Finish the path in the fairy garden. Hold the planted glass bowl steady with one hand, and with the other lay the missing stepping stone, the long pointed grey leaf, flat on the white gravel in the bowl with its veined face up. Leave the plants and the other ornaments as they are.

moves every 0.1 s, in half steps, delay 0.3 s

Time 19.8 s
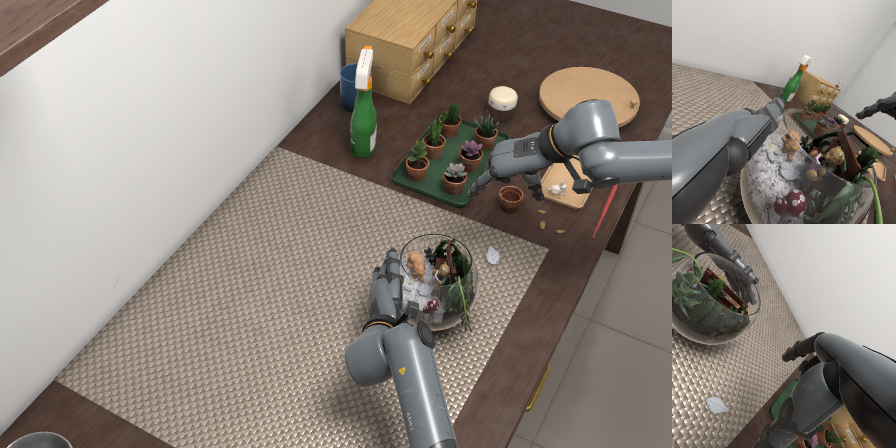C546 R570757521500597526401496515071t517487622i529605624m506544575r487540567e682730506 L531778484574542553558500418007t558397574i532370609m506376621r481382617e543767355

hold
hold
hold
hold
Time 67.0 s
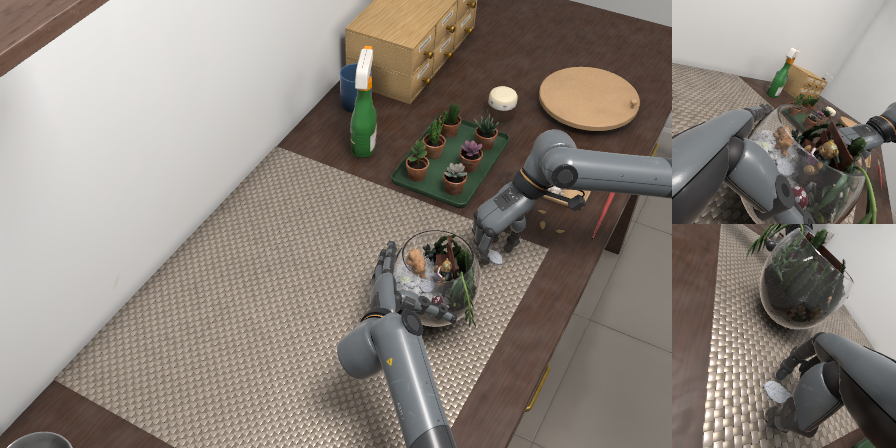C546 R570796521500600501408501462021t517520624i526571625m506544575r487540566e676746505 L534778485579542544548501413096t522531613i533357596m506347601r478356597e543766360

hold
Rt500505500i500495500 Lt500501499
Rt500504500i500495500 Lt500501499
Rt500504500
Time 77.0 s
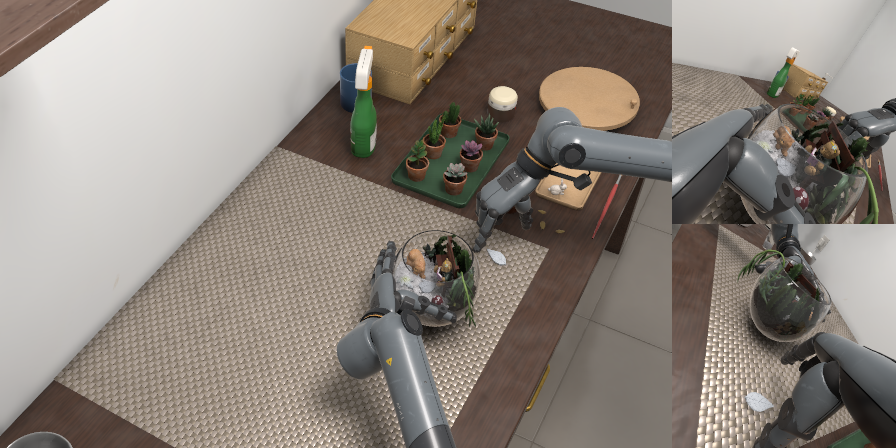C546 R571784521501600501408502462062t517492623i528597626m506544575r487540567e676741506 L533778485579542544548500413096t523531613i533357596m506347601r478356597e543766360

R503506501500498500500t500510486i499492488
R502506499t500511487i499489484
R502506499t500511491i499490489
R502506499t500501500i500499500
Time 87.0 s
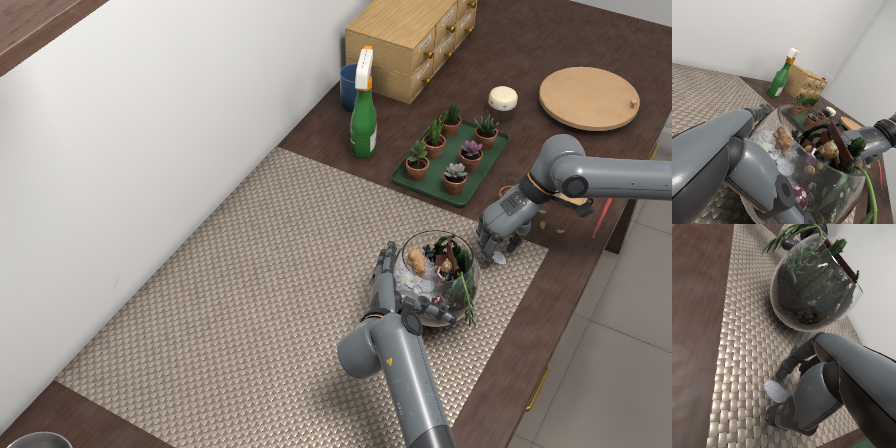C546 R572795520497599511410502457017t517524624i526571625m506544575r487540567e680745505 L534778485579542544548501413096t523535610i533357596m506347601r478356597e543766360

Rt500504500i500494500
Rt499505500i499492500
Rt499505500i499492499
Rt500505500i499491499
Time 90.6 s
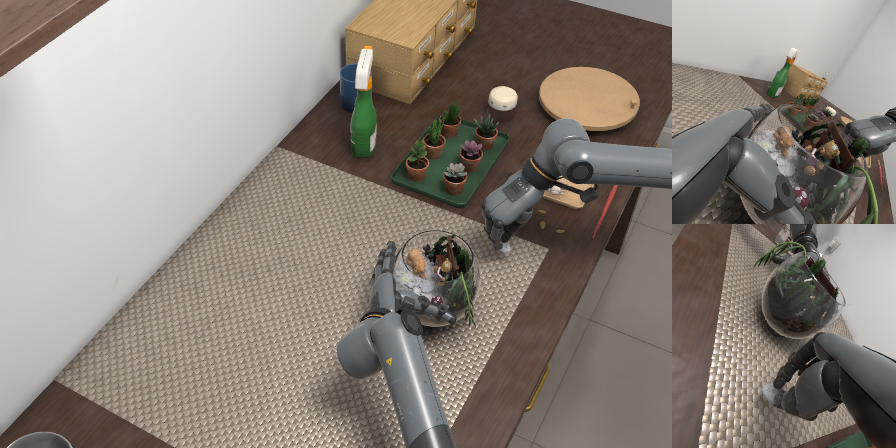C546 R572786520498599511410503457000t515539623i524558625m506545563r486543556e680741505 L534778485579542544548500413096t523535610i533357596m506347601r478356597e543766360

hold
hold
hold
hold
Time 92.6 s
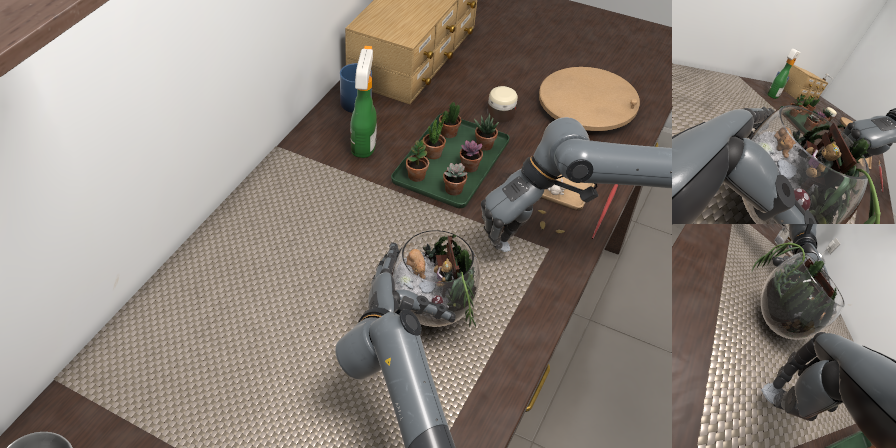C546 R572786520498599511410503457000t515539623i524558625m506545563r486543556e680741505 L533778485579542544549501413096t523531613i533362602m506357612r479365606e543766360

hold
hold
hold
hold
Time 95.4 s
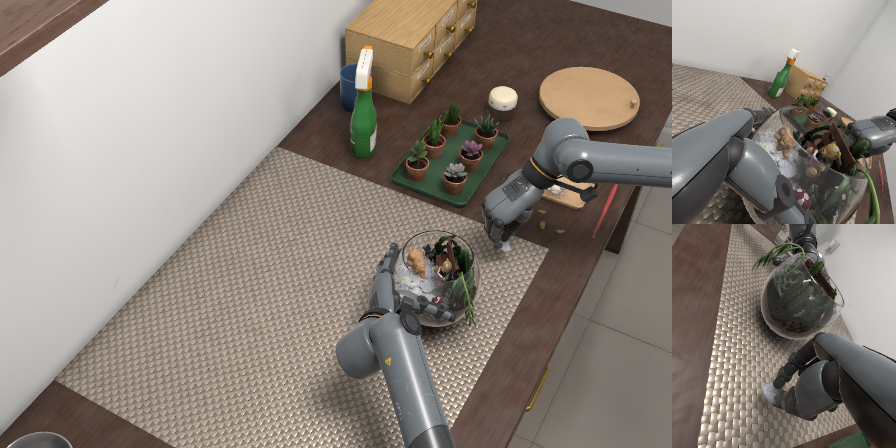C546 R572786520498599511410503457000t515539623i524558625m506545563r486543556e680741505 L533778485579542544549501413096t523531613i533362603m506357612r479365607e543766360

hold
hold
hold
hold
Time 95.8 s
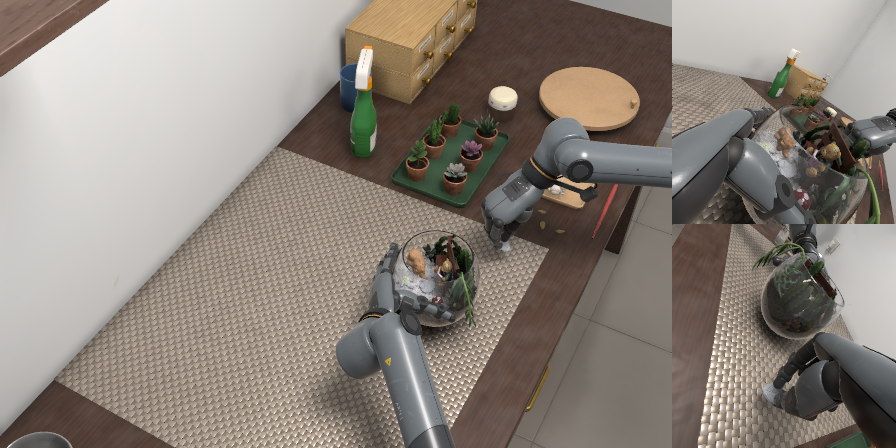C546 R572786520498599511410503457000t515539623i524558625m506545563r486543556e680741505 L533778485579542544549501413096t523531613i533362603m506357612r479365607e543766360

hold
hold
hold
hold
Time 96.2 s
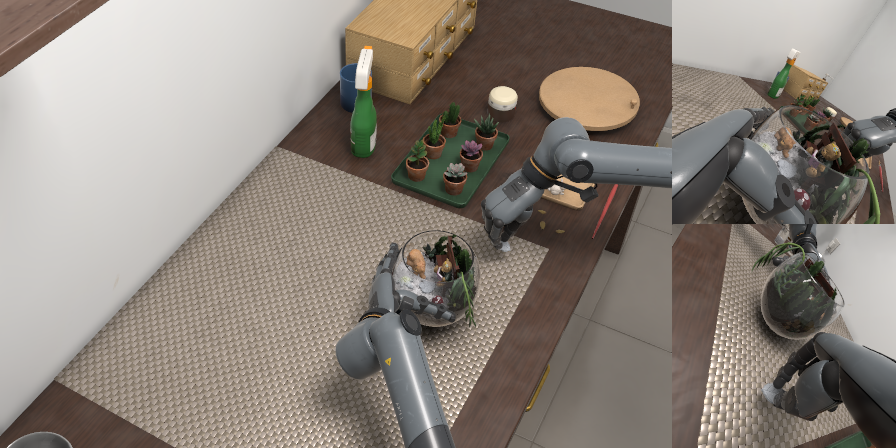C546 R572786520498599511410503457000t515539623i524558625m506545563r486543556e680741505 L533778485579542544549501413096t523531613i533362603m506357612r479365607e543766360

hold
R499474498501494502500
R495446496502486506500
R491418494501480509500
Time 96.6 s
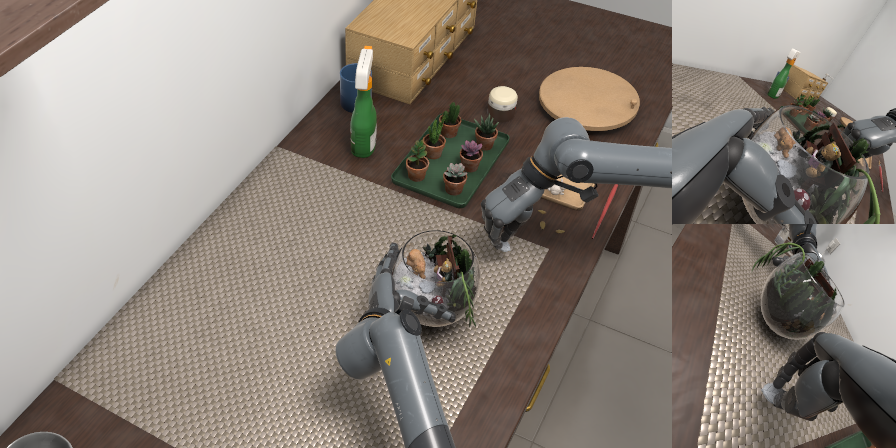C546 R572786520498599511410503457000t515539623i524558625m506545563r486543556e680741505 L533778485579542544549501413096t523531613i533362603m506357612r479365607e543766360

R488404489501474509500
R480396485501470512500
R472398481499466513500e453488513
R462404477497462514500
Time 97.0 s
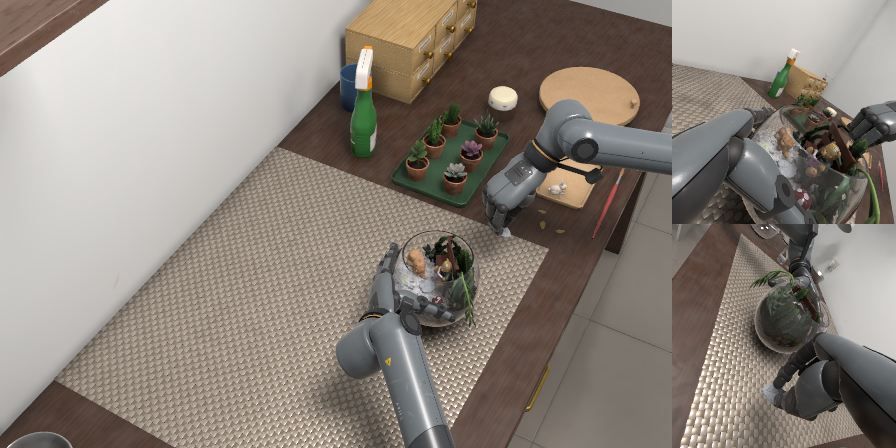C546 R570773519492599512415499447000t515539623i524558625m506545563r486543556e679739506 L533778485579542544549501413096t523531613i533362602m506357612r479365607e543766360

R455408473497460517500
R446420467495456518500
R438432463494452519500
R431454460491450518500
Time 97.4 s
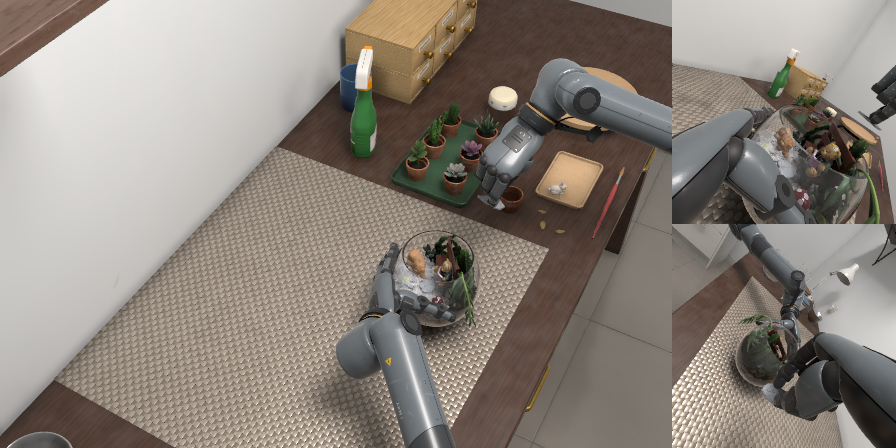C546 R562749514477597506435490424000t515539623i524558625m506545563r486543556e665737509 L533778485579542544549501413096t523531613i533362602m506357612r479365607e543766360

R429474461491448518500
R433500464488448518500
R438522467485448517500
R448548475484448516500
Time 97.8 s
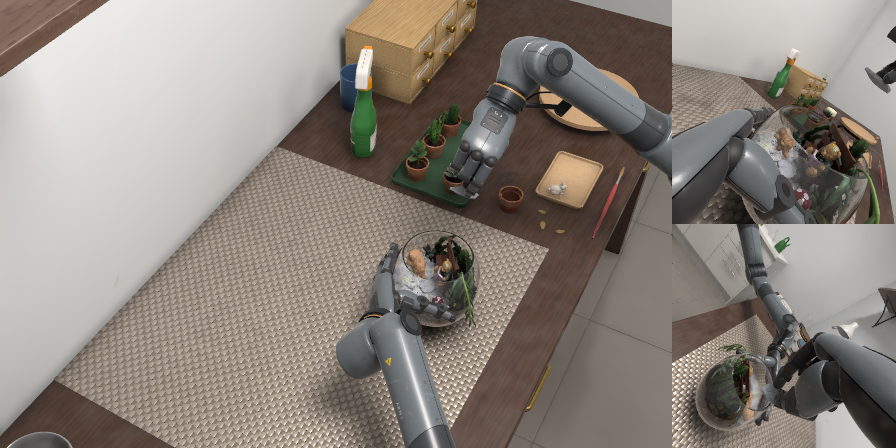C546 R549739506466594492465479409000t515539623i524558625m506545563r486543556e648737509 L533778485579542544549501413096t523531613i533362602m506357612r479365607e543766360

R459564480486452515500
R474566487491470508500
R488558494
R497532499
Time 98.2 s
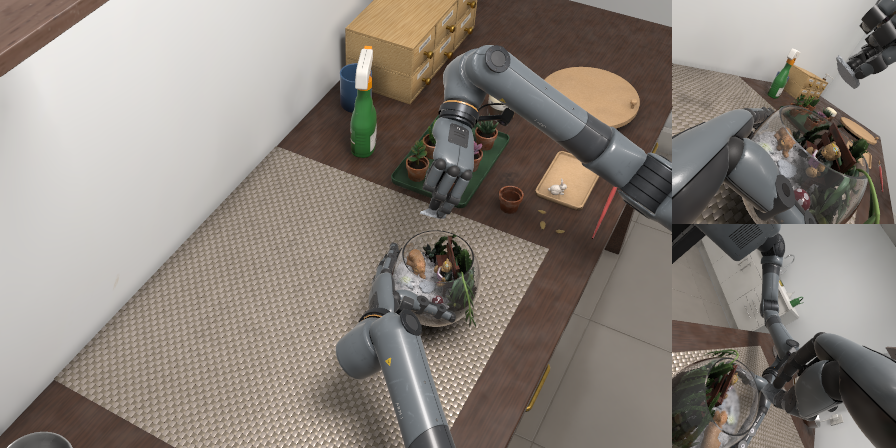C546 R535747498463586464510465407000t515539623i524558625m506545563r486543556e622738500 L533778485579542544549501413096t523531613i533362603m506357612r479365607e543766360

R500510500500500500500
hold
hold
hold
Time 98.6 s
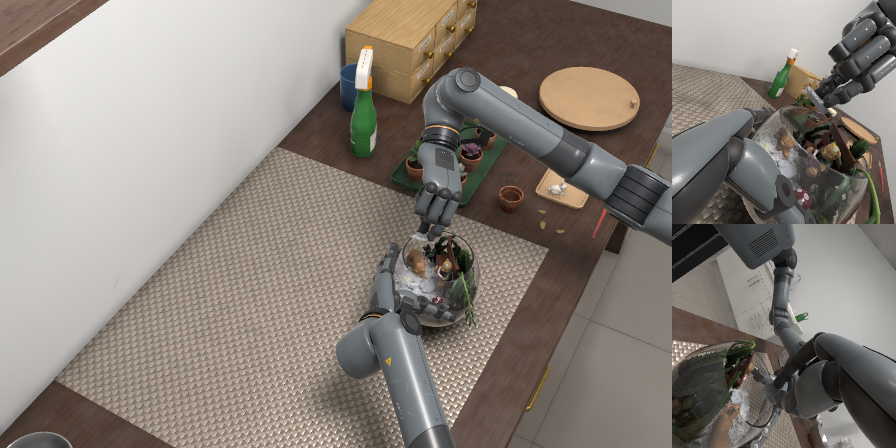C546 R534755497464585461515464408000t515539623i524558625m506545563r486543556e619740498 L533778485579542544549501413096t523531613i533362603m506357612r479365607e543766360

hold
hold
hold
hold
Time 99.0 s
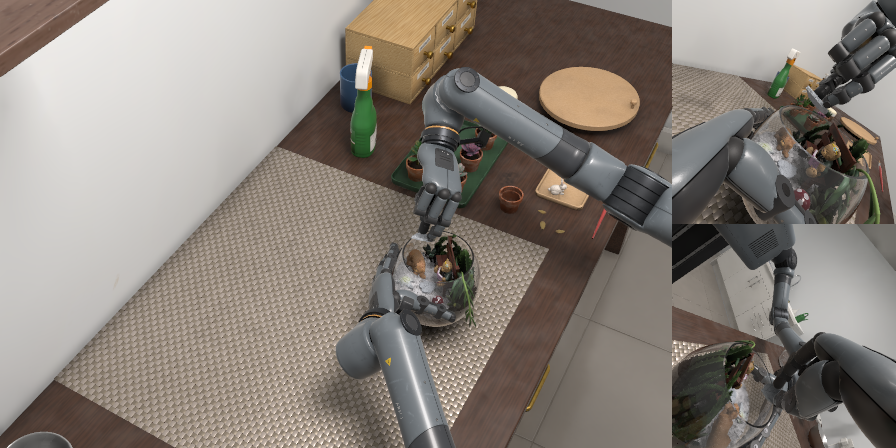C546 R533755497464585461515464408000t515539623i524558625m506545563r486543556e619740498 L533778485579542544549501413096t523531613i533362603m506357612r479365607e543766360

hold
hold
hold
hold
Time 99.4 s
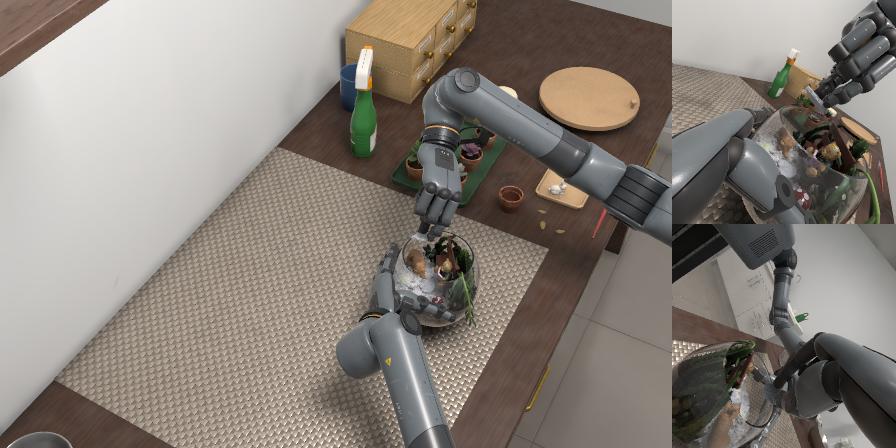C546 R533755497464585461515464408000t515539623i524558625m506545563r486543556e619740498 L533778485579542544549501413096t523531613i533362603m506357612r479365607e543766360

hold
hold
R499506498500504493500
R498514497499508484500
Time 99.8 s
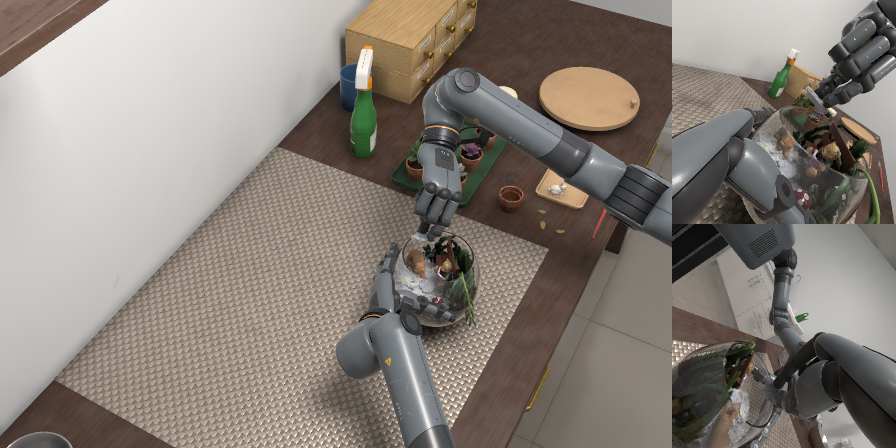C546 R533755497464585461515464408000t515539623i524558625m506545563r486543556e619740498 L533778485579542544549501413096t523531613i533362603m506357612r479365607e543766360

R497516495498508480500
R495516493499508481500
R495518489496504488500
R494522485495500496500
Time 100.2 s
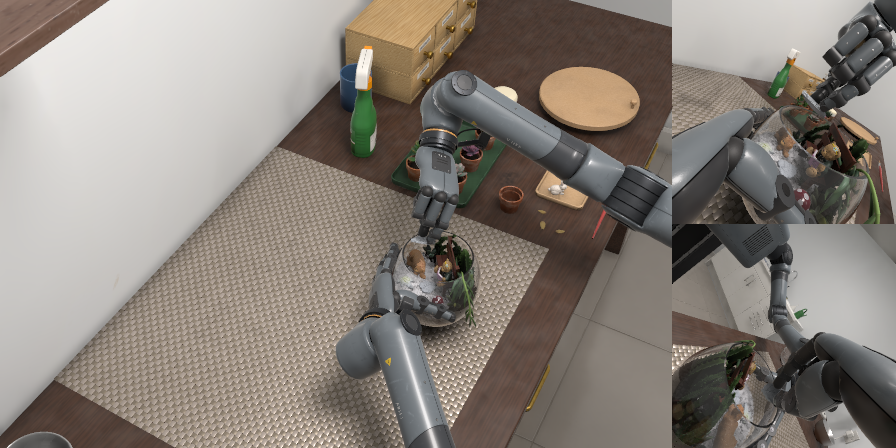C546 R533757496471588462508462408000t515539623i524558625m506545563r486543556e617740498 L533778485579542544549501413096t523531613i533362603m506357612r479365607e543766360

R496524483493498500500
R497522485493498500500
R497518485
R497518485496500501500e503508501
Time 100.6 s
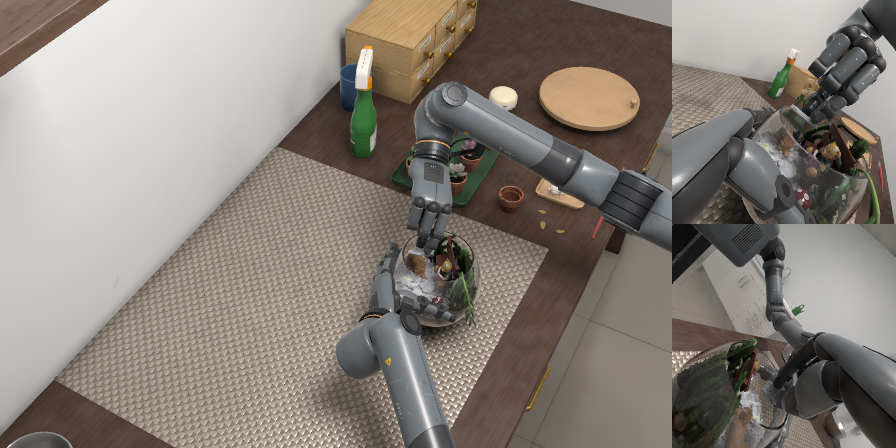C546 R532761493475588460504460409000t515539623i524558625m506545563r486543556e616741496 L533778485579542544549501413096t523531613i533362603m506357612r479365607e543766360

R497518485493498500500
R498518487493498500500
R499518484494498502500 Lm500504503r500504503
R499516484496500501500
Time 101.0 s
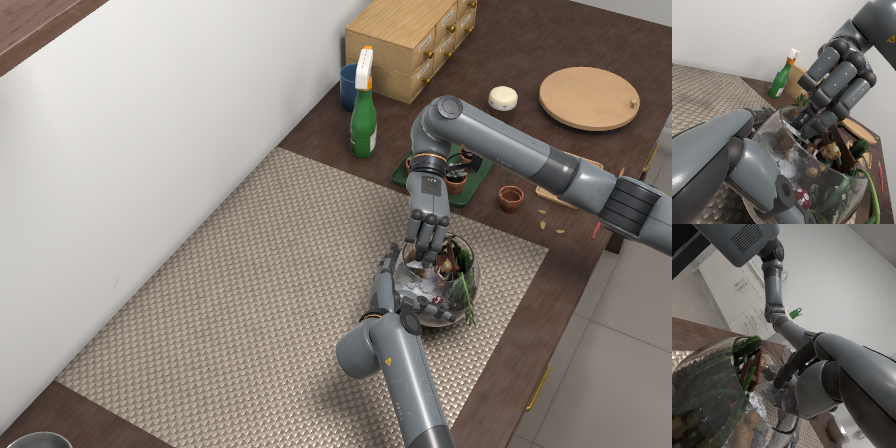C546 R531765490475586456505456410000t515539623i524558625m506545563r486543556e616744496 L533778485579542544549501413096t523531613i533362603m506357612r479365607e543766360

R500514486496500501500
R500514486494498499500 Lm500504503r500504503
R501514487 Lm500504503
R501512487497500499500 Lm500504503r500504503
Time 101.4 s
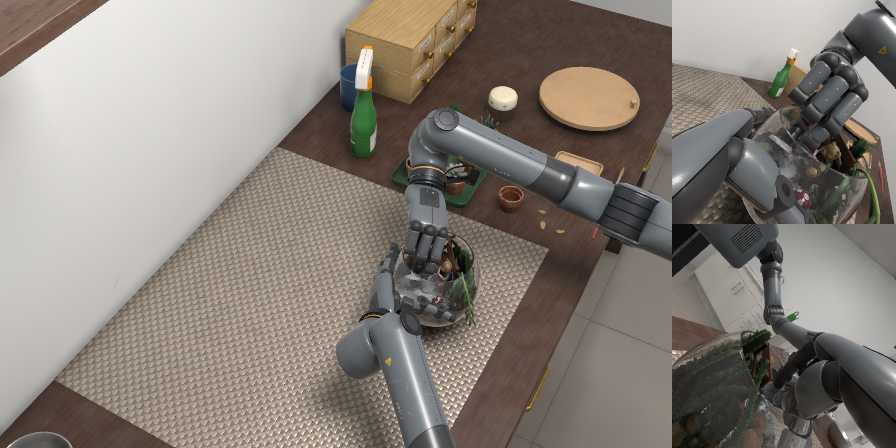C546 R531769486475584452506452413000t515539623i524558625m506545563r486543556e616747495 L533778485579542544549501413096t523531613i533362603m506361615r480369609e543766360

R502510489497500499500
R502506489
R502504492498498501500
R501504494
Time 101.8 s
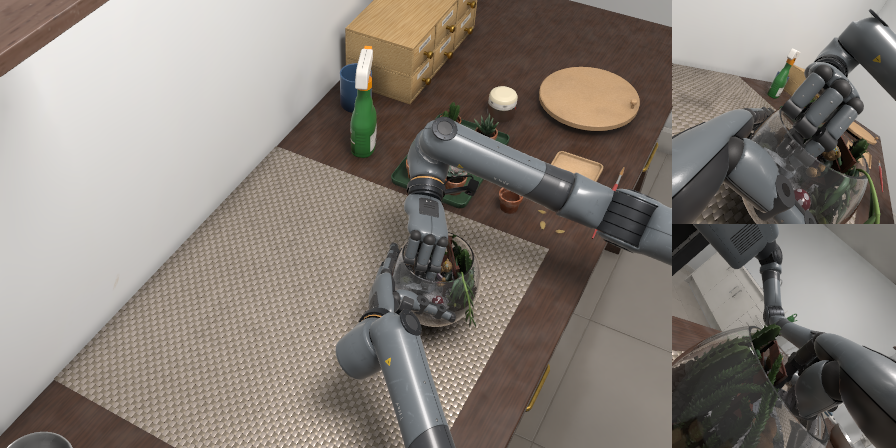C546 R531772484476583450506449414000t515539624i524558625m506545563r486543556e616749494 L533778485579542544549501413096t523531613i533362603m506365618r480373612e543766360

R501502497498500501500
hold
hold
hold
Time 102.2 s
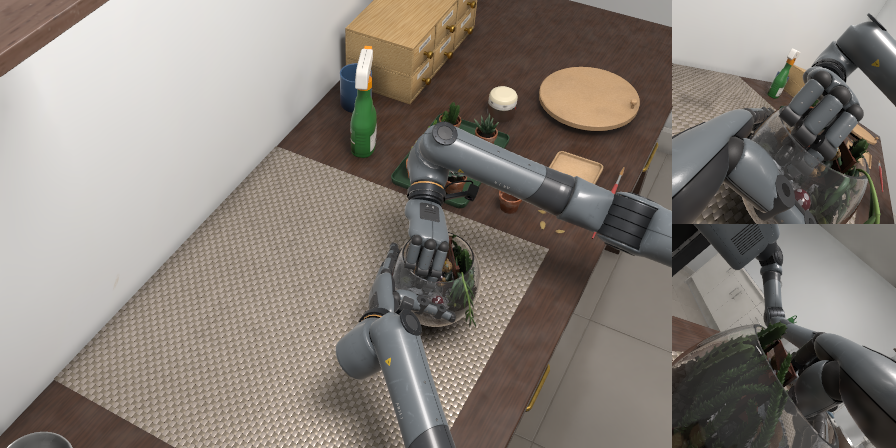C546 R531773482476582448507449415000t515539624i524558625m506545563r486543556e617750494 L533778485579542544549501413096t523531613i533362603m506366618r480373613e543766360

hold
hold
hold
hold
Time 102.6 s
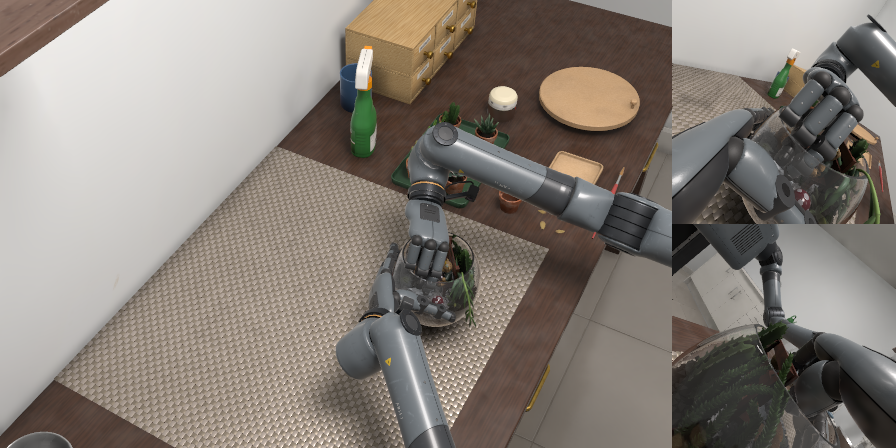C546 R531773482476582448507448415000t515539624i524558625m506545563r486543556e617750494 L533778485579542544549501413096t523531613i533362603m506366618r480373613e543766360

hold
hold
hold
hold
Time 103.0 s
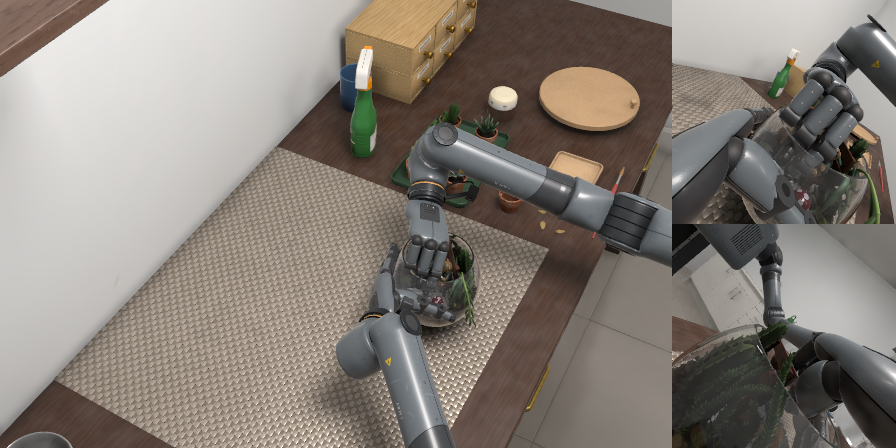C546 R531773482476582448507448415000t515539624i524558625m506545563r486543556e617750494 L533778485579542544549501413096t523531613i533362603m506366618r480373613e543766360

Rt503514495i499487495
Rt502507497i499493497m500499503r500499503
Rt502497499i500501499m500500506r500497506
Rt501491500i500505500m500498509r500499506
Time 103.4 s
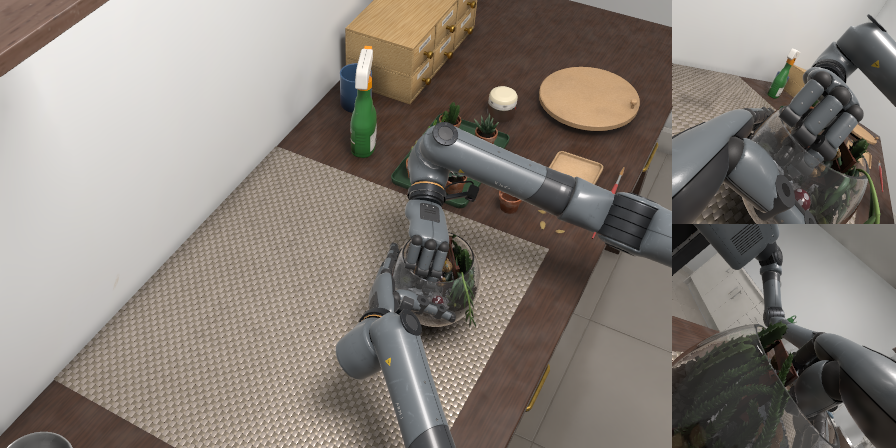C546 R531773482476582448507448415000t515539624i524558625m506545563r486543556e617750494 L533778485579542544549501413096t523531613i533362603m506366618r480373613e543766360

Rt501490501i500506501m500499508r500498507
R500500500t500492501m500500506r500499505
Rt500497500i500502500
hold
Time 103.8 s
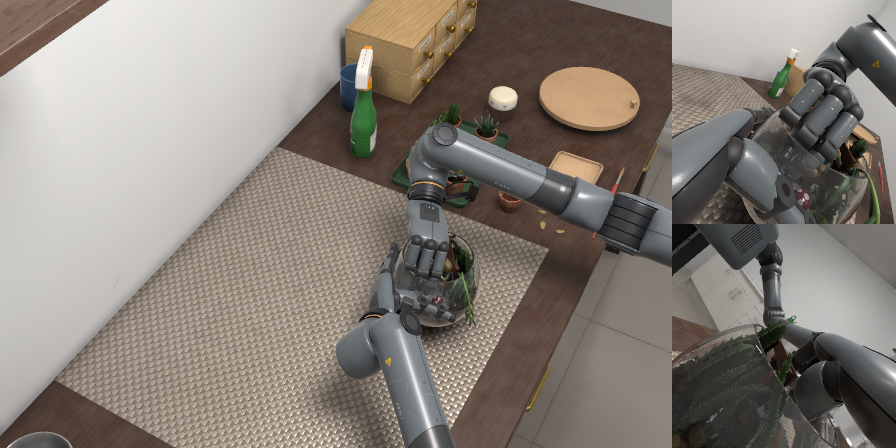C546 R531773482476582448507448415003t517532623i525562624m506543572r487541563e617750494 L533778485579542544549501413096t523531613i533362603m506366618r480373613e543766360

hold
Rr500501501
hold
Ri500500501
